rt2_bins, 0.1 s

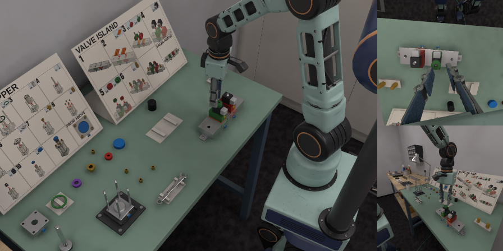R 388 -155 135, 1 0 -100, -19 98 0, 33. Base. Camera 8 765 1115, 31 -59 -75, -89 -46 0

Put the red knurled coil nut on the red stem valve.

0 141 144 128 127 129 146 187 128 128 128
